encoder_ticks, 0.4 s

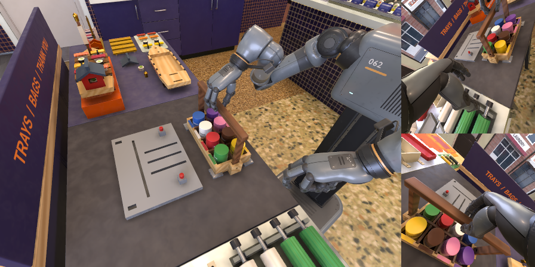R joints 15 41 2 134 31 -104 35, 513 -312 198, 6 -1 -100, 99 -15 6, 18, tips 17 29 124, 25 63 124, 6 63 124, -14 43 56. L joints 102 73 -96 129 79 -40 38, 520 39 190, 0 0 -100, -68 73 0, 68, tips 16 -4 124, 27 -88 125, 6 -89 124, -13 -40 66. Torso joints 645. Base. Camera 871 83 620, -40 -56 -73, -82 57 1
2213,2514,2072,3574,2395,869,2448,18,17,29,124,25,63,124,6,63,124,-14,43,56,3204,2878,953,3514,2952,1593,2480,68,16,-4,124,27,-88,125,6,-89,124,-13,-40,66,645,0,0,2048

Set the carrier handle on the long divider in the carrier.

2206,2512,2072,3575,2392,874,2447,3,22,60,111,24,48,119,6,48,118,-13,43,56,3203,2878,953,3514,2951,1593,2480,68,16,-4,124,27,-89,125,6,-89,124,-13,-40,66,645,0,0,2048
